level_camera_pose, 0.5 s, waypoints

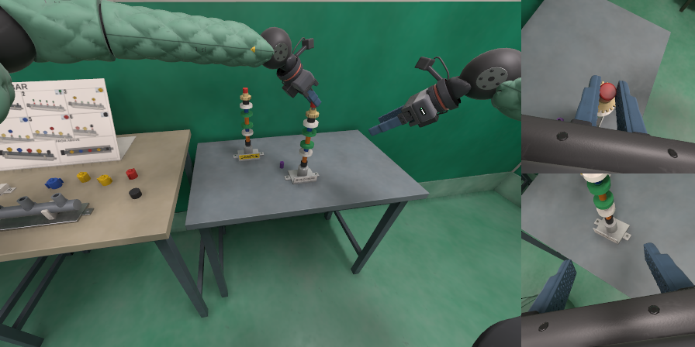R 324 249 508, -55 71 45, 63 0 77, 80. L 167 228 632, 65 71 27, 39 -1 -92, 19. Camera 546, 0 64 77, 100 0 0
R581562377445571545563500577080 L542557408565571527539499408019

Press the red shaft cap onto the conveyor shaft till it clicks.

L542558408565571527539499408008
